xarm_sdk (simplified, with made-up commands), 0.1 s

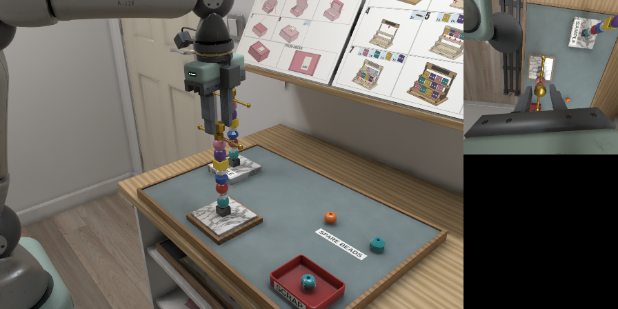R 442 -205 241, 0 0 -100, 98 19 0, 36. Camera 30 -779 525, 54 71 -44, 78 -62 -4
arm.set_servo_cartesian([441.7, -204.7, 241.1, -179.8, 0.0, 101.0])
arm.set_gripper_position(274)

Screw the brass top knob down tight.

arm.set_servo_cartesian([441.2, -204.7, 241.2, -179.8, 0.1, 127.5])
